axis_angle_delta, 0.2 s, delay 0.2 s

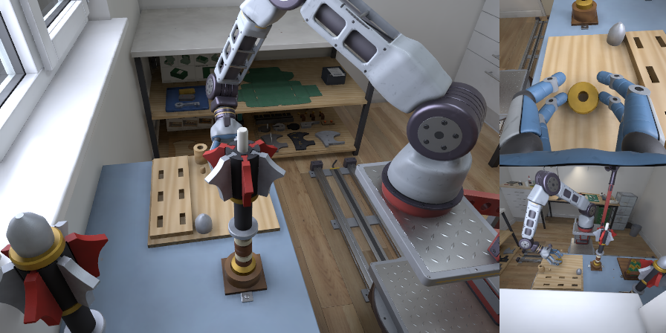R 715 -208 53, 0 79 -61, 100 -1 -1, 46, tips 19 -33 146, 18 29 146, -18 34 147, -18 -34 147. Base. Camera 791 545 686, -13 -77 -63, -99 16 1

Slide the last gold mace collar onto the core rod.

position: 0.0 0.0 3.5; gripper: 5.1; thumb: 0.0 -0.1 0.1; index: 0.0 0.4 0.1; middle: 0.0 -0.1 0.0; ring: 0.0 0.0 0.0
base: 0.0 0.0 0.0
